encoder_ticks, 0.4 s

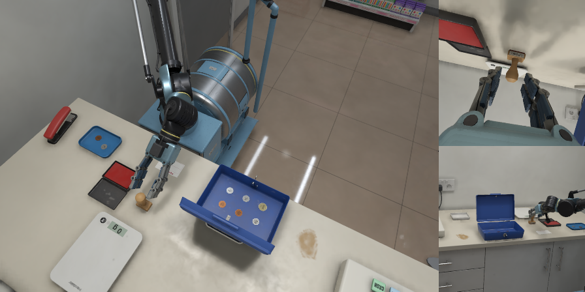R joints -42 -16 113 -49 52 62, 747 241 983, 85 -2 -53, 3 100 0, 52. Camera 955 591 1753, -49 -24 -84, -47 88 2
1570,1867,3339,1493,2636,2748,52

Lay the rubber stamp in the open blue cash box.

1600,1916,3382,1506,2620,2728,52
